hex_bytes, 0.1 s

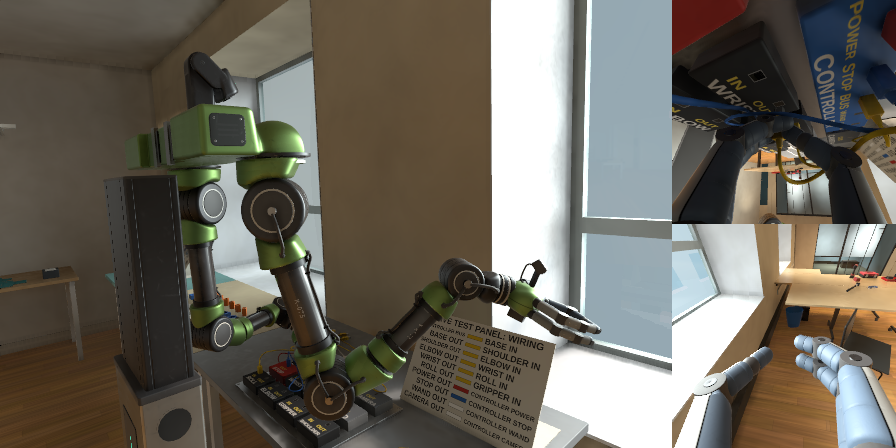R 439 292 697, 69 34 -64, -65 -8 -75, 24, tips 0 -21 145, 12 20 146, -12 20 146. L -117 644 1327, 20 79 -57, 97 -10 20, 0, tips 0 6 141, 12 1 140, -12 -17 148. Base. Camera 719, -1 11 99, 100 5 0

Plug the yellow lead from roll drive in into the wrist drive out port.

7FF7FC7FF800800800CFE8008008008008008008008008007D6818803800800800FFF800800800800800800800800800800800800
